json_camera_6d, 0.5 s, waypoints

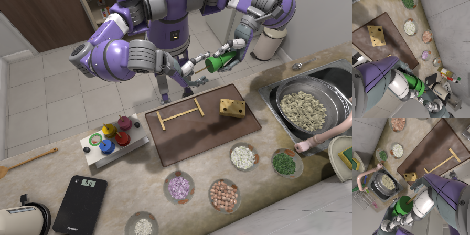R 93 -161 587, 87 -42 27, 4 59 80, 82, tips 15 0 124, 23 97 126, 6 96 125, -10 40 66. L 136 -183 592, -87 48 -9, -27 -63 -73, 32, tips 15 -23 124, 23 -69 125, 6 -70 125, -10 -43 56. Base. Camera 855, -2 -44 -90
{"right": {"position": [0.093, -0.161, 0.587], "rotation": [0.493, 0.689, -0.532, 0.037, 0.594, 0.804], "gripper": 0.082, "thumb": [0.015, 0.000, 0.124], "index": [0.023, 0.097, 0.126], "middle": [0.006, 0.096, 0.125], "ring": [-0.010, 0.040, 0.066]}, "left": {"position": [0.136, -0.183, 0.592], "rotation": [0.403, 0.615, -0.677, -0.269, -0.628, -0.730], "gripper": 0.032, "thumb": [0.015, -0.023, 0.124], "index": [0.023, -0.069, 0.125], "middle": [0.006, -0.070, 0.125], "ring": [-0.010, -0.043, 0.056]}, "base": [0.000, 0.000, 0.000]}

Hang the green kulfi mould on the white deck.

{"right": {"position": [0.098, -0.163, 0.587], "rotation": [0.489, 0.690, -0.533, 0.056, 0.585, 0.809], "gripper": 0.058, "thumb": [0.015, 0.012, 0.124], "index": [0.023, 0.085, 0.125], "middle": [0.006, 0.083, 0.125], "ring": [-0.010, 0.040, 0.066]}, "left": {"position": [0.137, -0.183, 0.592], "rotation": [0.403, 0.615, -0.677, -0.269, -0.628, -0.731], "gripper": 0.016, "thumb": [0.018, -0.063, 0.108], "index": [0.021, -0.047, 0.117], "middle": [0.006, -0.050, 0.117], "ring": [-0.010, -0.042, 0.056]}, "base": [0.000, 0.000, 0.000]}
